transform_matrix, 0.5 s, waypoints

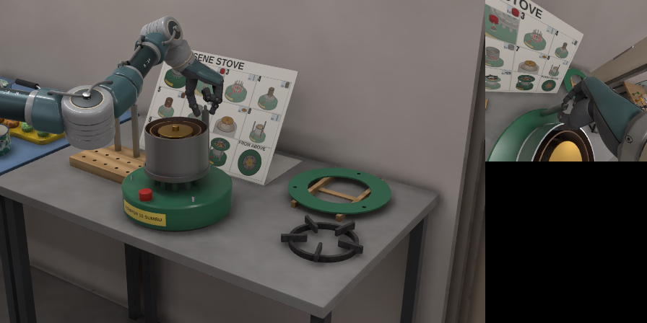R 602 -441 215, 0 0 -100, 86 -51 0, 11, tips 15 29 124, 15 66 126, 6 44 70, -10 42 63, -21 40 56. Base. Camera -745 -1508 840, 75 53 -40, 58 -81 1
matrix: 0.514 0.858 0.002 0.602 0.858 -0.514 0.000 -0.441 0.001 0.002 -1.000 0.215; gripper: 0.011; thumb: 0.015 0.029 0.124; index: 0.015 0.066 0.126; middle: 0.006 0.044 0.070; ring: -0.010 0.042 0.063; little: -0.021 0.040 0.056
base: 0.000 0.000 0.000

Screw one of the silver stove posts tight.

matrix: 0.514 0.858 0.002 0.603 0.858 -0.514 0.000 -0.442 0.001 0.002 -1.000 0.214; thumb: 0.016 0.029 0.124; index: 0.015 0.065 0.125; middle: 0.006 0.043 0.074; ring: -0.010 0.040 0.066; little: -0.021 0.039 0.059
